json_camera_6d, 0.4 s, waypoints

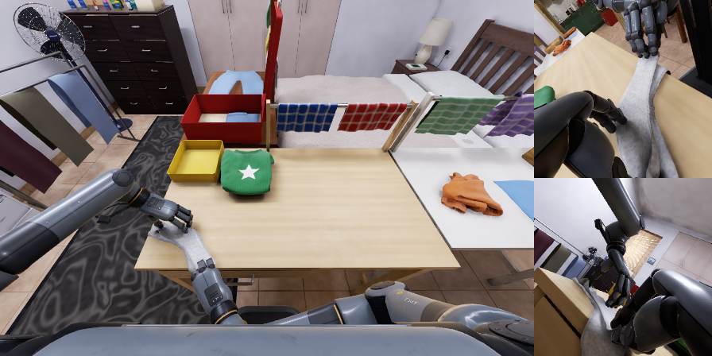R -193 277 539, -40 4 92, -38 -92 -12, 0, tips 15 39 124, 24 50 125, 6 51 126, -13 48 121. L -328 170 639, 0 68 73, -100 -6 6, 78, tips 16 1 124, 28 -94 125, 6 -94 124, -17 -94 121. Base. Head 0 50. Camera 1400, 0 -64 -77
{"right": {"position": [-0.193, 0.277, 0.539], "rotation": [-0.834, 0.396, -0.384, -0.378, -0.917, -0.125], "gripper": 0.000, "thumb": [0.015, 0.039, 0.124], "index": [0.024, 0.050, 0.125], "middle": [0.006, 0.051, 0.126], "ring": [-0.013, 0.048, 0.121]}, "left": {"position": [-0.328, 0.170, 0.639], "rotation": [-0.088, 0.731, -0.676, -0.996, -0.063, 0.062], "gripper": 0.078, "thumb": [0.016, 0.001, 0.124], "index": [0.028, -0.094, 0.125], "middle": [0.006, -0.094, 0.124], "ring": [-0.017, -0.094, 0.121]}, "base": [0.000, 0.000, 0.000], "head": [-0.001, 0.872]}

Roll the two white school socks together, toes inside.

{"right": {"position": [-0.193, 0.271, 0.545], "rotation": [-0.835, 0.392, -0.386, -0.378, -0.919, -0.116], "gripper": 0.001, "thumb": [0.022, 0.077, 0.105], "index": [0.022, 0.028, 0.114], "middle": [0.006, 0.039, 0.119], "ring": [-0.012, 0.048, 0.121]}, "left": {"position": [-0.328, 0.164, 0.645], "rotation": [-0.096, 0.727, -0.680, -0.995, -0.077, 0.057], "gripper": 0.077, "thumb": [0.016, 0.000, 0.124], "index": [0.028, -0.093, 0.124], "middle": [0.006, -0.094, 0.125], "ring": [-0.016, -0.094, 0.121]}, "base": [0.000, 0.001, 0.000], "head": [0.007, 0.871]}
